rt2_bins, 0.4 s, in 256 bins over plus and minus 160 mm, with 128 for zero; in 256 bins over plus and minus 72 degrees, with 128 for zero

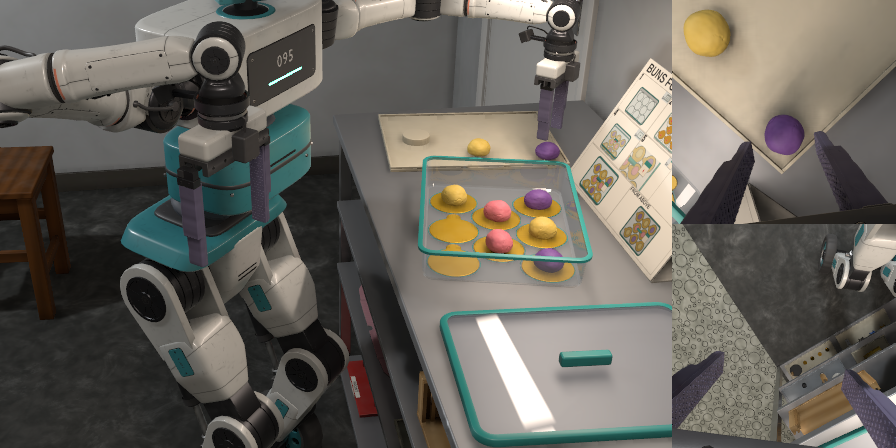R 324 -391 271, 0 0 -100, 0 100 0, 128. L 433 612 77, 0 0 -100, 5 100 0, 66. Base. Camera 1018 -1239 901, -46 74 -49, 85 53 0

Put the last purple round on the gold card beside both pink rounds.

0 128 128 128 128 128 128 0 128 128 97 128 128 128 135 128 128 128
